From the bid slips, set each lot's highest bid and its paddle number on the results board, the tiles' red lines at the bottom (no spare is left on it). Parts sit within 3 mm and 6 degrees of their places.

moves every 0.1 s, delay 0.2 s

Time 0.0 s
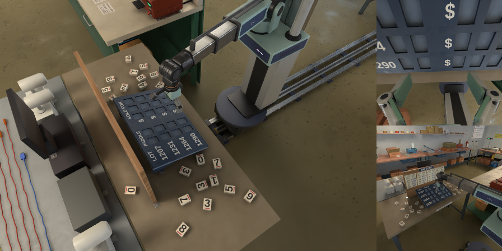C558 R480740428500600500447500585096e497685447

hold
B505500500
B519500500
B534500500
B543500500
B542500500
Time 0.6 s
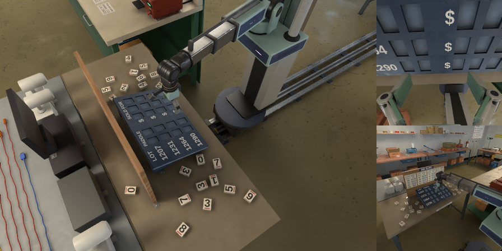C558 R476739426500600500447500585096e494685445

B529500500
B511500501
B499500507
B498500518
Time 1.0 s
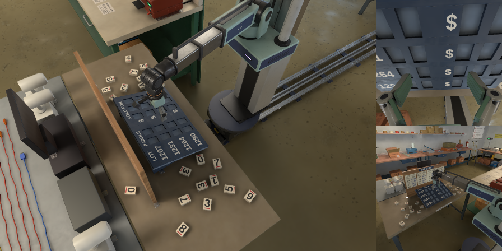C558 R462740417500600500447500585096e480685436

B499500532
B500500546
B500500557
B500500565
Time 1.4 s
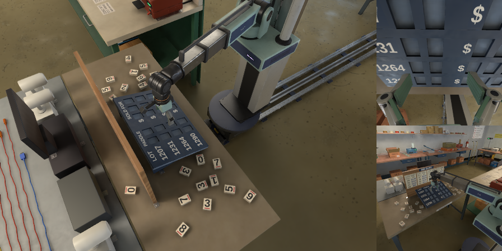C558 R473740409500600500441500581096e486685430

B500500571
B500500574
B500500574
B500500570
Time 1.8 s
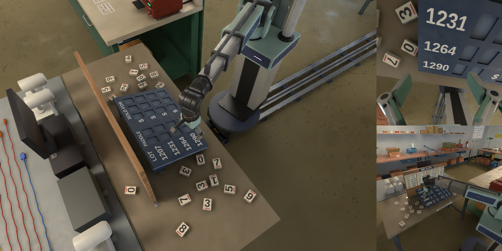C558 R505740388500600500426500567096e512685412

B500500564
B500500555
B500500544
B500500532
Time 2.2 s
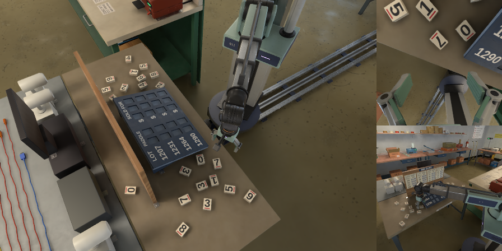C558 R541740373500600500414500551096e545685398

B500500518
hold
hold
hold
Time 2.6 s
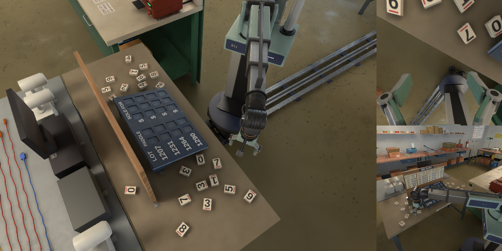C558 R557740369500600500410500544096e561685394

hold
hold
R498503493500498500462
R494506484500496500500
R489513469500493500500
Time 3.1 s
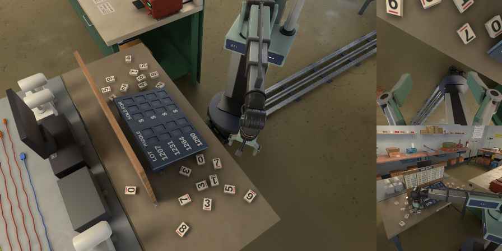C558 R556740369500600500410500543096e561685393

R484519455500490500500
R480524444500488500500
R478527439500487500500
R478530440500486500500
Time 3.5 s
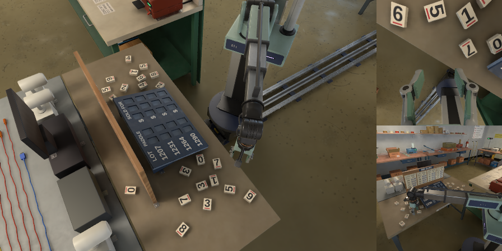C558 R552744359500600500407500536058e558688385

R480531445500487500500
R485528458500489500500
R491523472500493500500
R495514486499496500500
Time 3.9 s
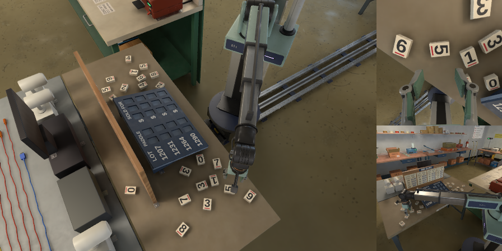C558 R545755337500600501402500520058e550698362

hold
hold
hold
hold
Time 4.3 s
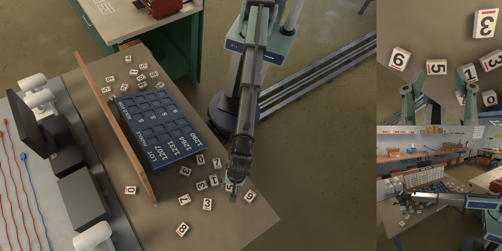C558 R543759334500600500401500516058e549701358

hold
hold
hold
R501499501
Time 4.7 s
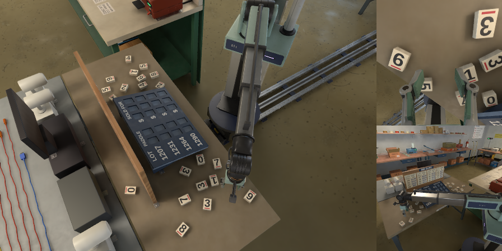C558 R543759334500600500401500516058e549701359

R506498506
R513496513
R525494524
R533494532
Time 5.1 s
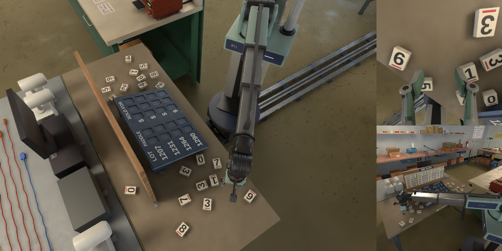C558 R545758336500600500401500516058e550701360

R531500531
R523505523
R513507512
hold
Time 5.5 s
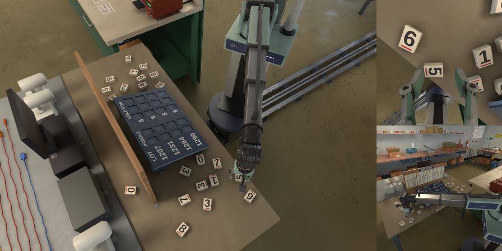C558 R554757344500600500401500516058e557700368

hold
hold
hold
R502514503501501500500
R504527504
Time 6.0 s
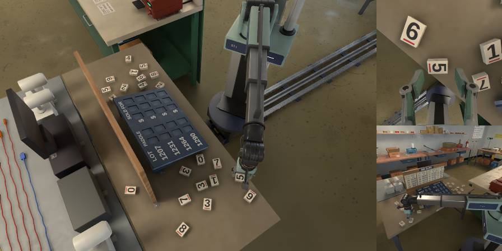C558 R556759346500600500401500516058e560701371

R504531504
R503525502
R501515501
hold
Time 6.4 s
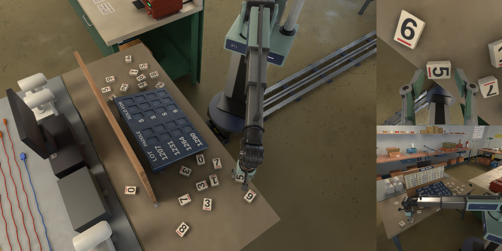C558 R557766347500600501401500517058e561707371

hold
R500501500500500500460
R500500500500500500460
R500500500500500500460
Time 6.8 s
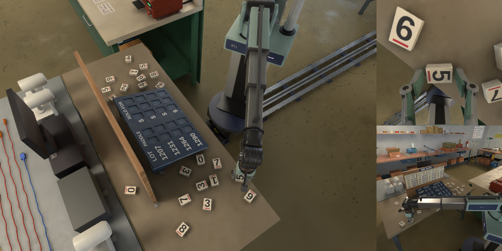C558 R557769347500600500402500517058e561710372

R500500500500500500460
R500499500500500500490
R499493501500500500490
R496485502500500500490
R483477507499499500500
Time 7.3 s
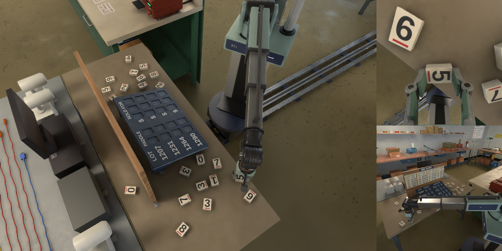C558 R557769347500600500401500517046e561710372

R468472513499497501500
R453472519498493502500
R444474523498490504500
R438477525498487505500
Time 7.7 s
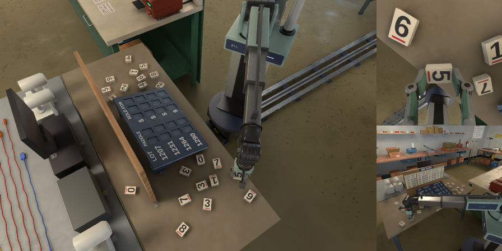C558 R553763349500600500401500516046e557705374

R436479527498486506500
R435481527498485507500
R436482527497485507500
R435482527498485507500
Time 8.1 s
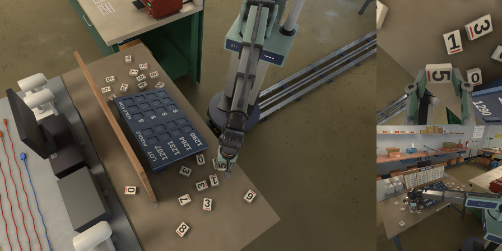C558 R533755357495600497400496503046e543698383

R435482527498486507500
R435482527499486507500
R435482527499486507500
R435482527499485507500
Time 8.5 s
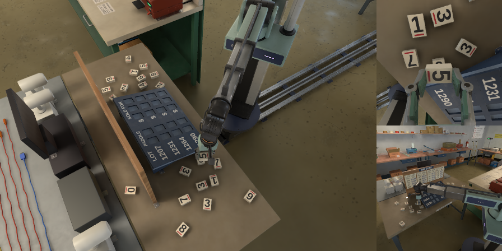C558 R509748367488599492402487484046e524692396

R435482527499485507500
R435483526499486508500
R436484526499486508500
R437487525500486508500
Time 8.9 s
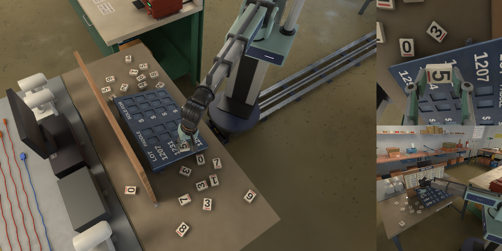C558 R490743375483598489407480470046e512688403

R440491523500487508500
R452498517500490506500
R467503511500493505500
R482504505500496503500
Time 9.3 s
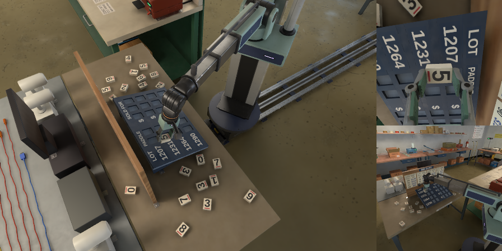C558 R469738384477596485415472456046e497685413

hold
hold
hold
hold
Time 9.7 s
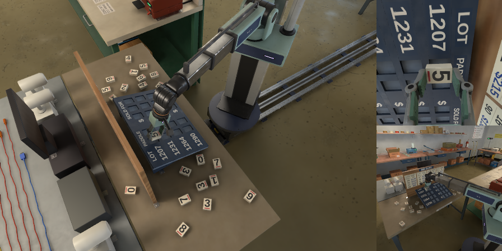C558 R461739387474595484419469450046e491686416

R499505499
R497509499
R496512498
R495512498501499500500
R496512498
